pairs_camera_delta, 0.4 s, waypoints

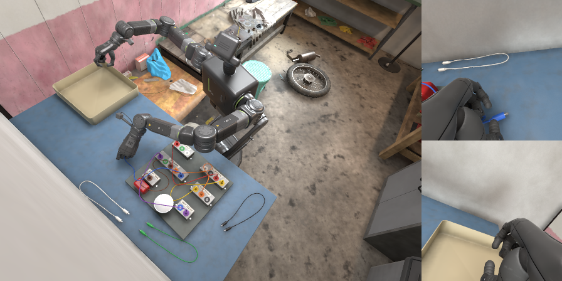R -564 -388 1227, -29 79 54, -68 23 -69, 11, tips 17 28 106, 18 66 108, 6 43 74, -10 40 66, -21 39 59. L -443 59 1152, -49 36 79, 25 -81 53, 11, tips 18 -29 106, 18 -65 108, 6 -44 74, -10 -40 66, -21 -39 60. Base. Camera 1103, 13 -51 -85

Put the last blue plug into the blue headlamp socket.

R: position x=+0 y=+0 z=+0 rotation rx=-0.4 ry=-0.2 rz=+0.1 thumb thumb_x=+1 thumb_y=+0 thumb_z=+0 index index_x=-1 index_y=+0 index_z=+0 middle middle_x=+0 middle_y=+0 middle_z=+0 ring ring_x=+0 ring_y=+0 ring_z=+0 little little_x=+1 little_y=+0 little_z=+0 | L: position x=-10 y=+19 z=+19 rotation rx=+0.3 ry=-1.0 rz=-1.5 grip=+1 thumb thumb_x=+0 thumb_y=+0 thumb_z=+0 index index_x=+0 index_y=+0 index_z=+0 middle middle_x=+0 middle_y=+0 middle_z=+0 ring ring_x=+0 ring_y=+0 ring_z=-1 little little_x=+1 little_y=+0 little_z=-1 | base forward=+1 left=+0 turn_left=+0.0
